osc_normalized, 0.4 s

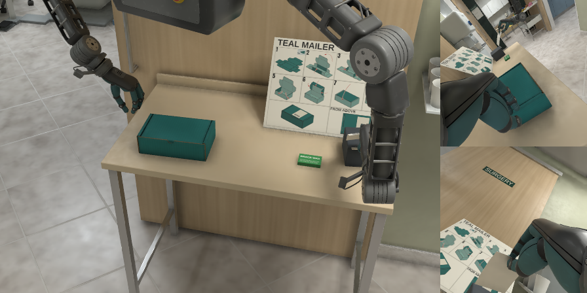R 166 -478 975, 80 42 -44, 38 20 90, 0, tips 15 41 123, 17 52 124, 7 45 63, -10 43 56. L -21 212 919, 3 -11 -99, -37 92 -11, 10, tips 15 -34 124, 21 -59 125, 4 -60 126, -13 -60 121. Base. Camera -1040 -827 1807, 67 46 -59, 56 -83 -1

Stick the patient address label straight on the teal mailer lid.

[-0.188, 0.652, 0.020, 0.029, 0.009, -0.034, 1.00, 0.000, 0.000, 0.000, 0.000, 0.000, 0.000, 0.000, 0.000, 0.000, 0.000, 0.000, 0.000, 0.000, 0.000, 0.000, 0.000, 0.000, 0.000, 0.78, 0.000, 0.000, 0.000, 0.000, 0.000, 0.000, 0.000, 0.000, 0.000, 0.000, 0.000, 0.000, 0.000, 0.000, 0.000]
